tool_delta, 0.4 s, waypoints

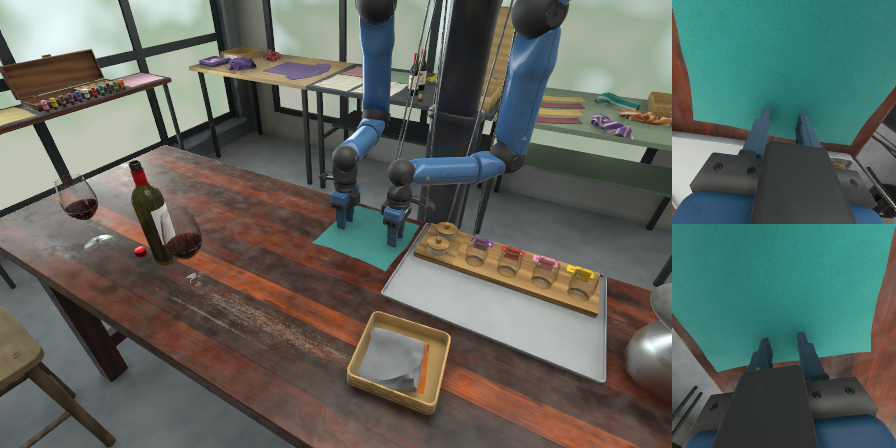R 20 705 984, 0 100 0, -51 0 -86, 38. L 170 705 895, 0 100 0, 52 0 86, 38. Base. Camera 724, -1 59 81, 100 1 0

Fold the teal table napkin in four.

R500500505 L500500505 B500500500
